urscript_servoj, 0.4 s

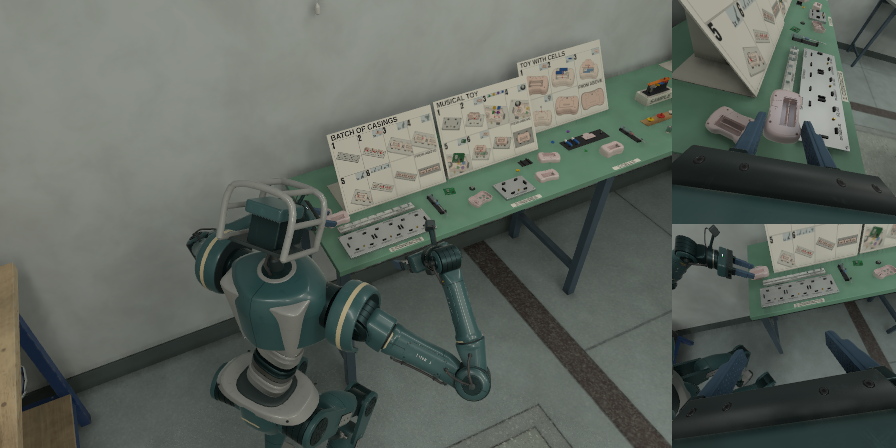R joints -2 74 50 136 -62 86 -5, 309 -267 1070, 48 57 -67, 80 -60 6, 110. L joints 34 48 -34 129 -136 64 23, 486 132 900, 69 -47 -56, -57 -82 -1, 49. Torso joints 289. Base. Camera -725 -682 2242, 61 40 -68, 50 -86 -6
servoj([-0.0266, 1.2928, 0.8755, 2.3695, -1.0870, 1.5093, -0.0922]) # right
rq_move(0) # right
servoj([0.5850, 0.8346, -0.5992, 2.2564, -2.3692, 1.1153, 0.3970]) # left
rq_move(140) # left
set_torso([0.289])
set_base([0.000, 0.000, 0.0000])

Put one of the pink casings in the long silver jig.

servoj([0.6578, 0.5512, -0.7811, 2.2379, -2.6234, 1.2775, 0.5013]) # left
rq_move(154) # left
set_base([0.000, 0.000, 0.0002])
